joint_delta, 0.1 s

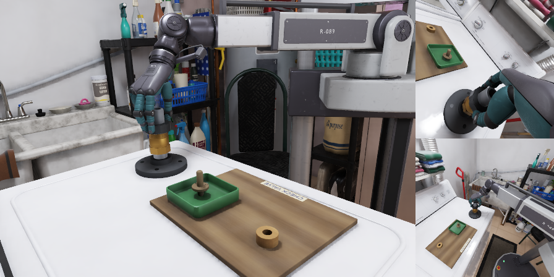R joints 62 91 128 28 -67 -51, 438 -536 110, 0 1 -100, 96 -28 0, 52, tips 16 15 122, 24 83 123, 6 83 123, -8 31 74, -17 31 66. Torso joints 702. Camera 1084 -270 287, -93 -21 -30, -21 98 -4

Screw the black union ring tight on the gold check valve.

R458501465315611857485t500515497i499489500m500487498r500499497l501499496
